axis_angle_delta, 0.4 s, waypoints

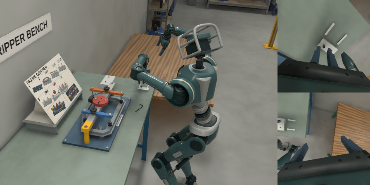R 477 -340 255, 40 -4 -92, 61 -73 30, 110. L 476 -75 66, 0 2 -100, -73 -69 -1, 22. Base. Camera -434 1545 1086, 43 -74 -51, -85 -52 5

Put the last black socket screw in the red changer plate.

left position: 0.0 -0.2 -2.6; rotation: -0.69 -0.72 -0.05 0.5
base: 0.0 0.0 0.0
